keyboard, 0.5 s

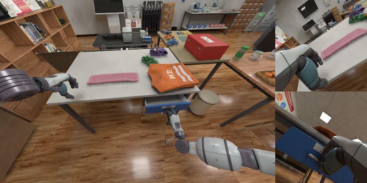R 254 696 373, -8 50 86, -4 -87 49, 0, tips 22 48 152, 29 63 153, 6 63 153. L -384 408 360, -2 99 17, 9 17 -98, 53, tips 22 -21 153, 30 -94 155, 6 -94 154. Base. Head -6 49. Camera 1350, 0 75 66, 100 0 0

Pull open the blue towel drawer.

R> d1 s13 L> x1
